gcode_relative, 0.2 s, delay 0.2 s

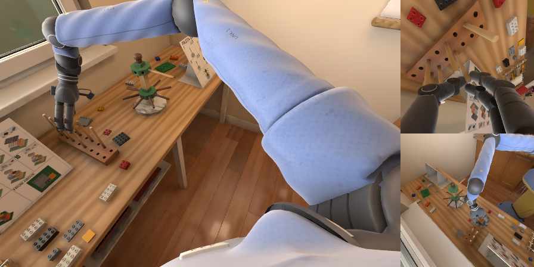R 782 263 167, -34 44 -83, -92 1 39, 0, tips 0 -13 176, 15 13 179, -15 5 176. Base. Camera 129 -33 688, 59 -26 -76, -40 -91 0

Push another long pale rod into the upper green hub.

G91 G1 X0.0 Y0.0 Z0.0 A0.0 B0.0 C0.0 S10.4
M100 (thumb) 0.0 -4.1 0.2
M100 (index) 0.0 3.9 0.6
M100 (middle) 0.0 6.5 1.0
